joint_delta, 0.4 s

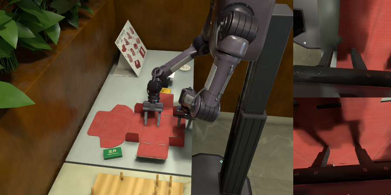R joints 11 7 -29 53 -46 -32 -25, 389 -3 18, 1 51 -86, -100 2 0, 61. L joints 15 19 -85 81 -24 -61 16, 213 -3 19, 9 0 -100, 100 -1 9, 42. Torso joints 901. Base. Camera 240 1082 1027, 13 -79 -60, -99 -15 -2

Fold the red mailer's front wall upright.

R499496494485512504492501 L506489515475488513493500 T499 B500500500
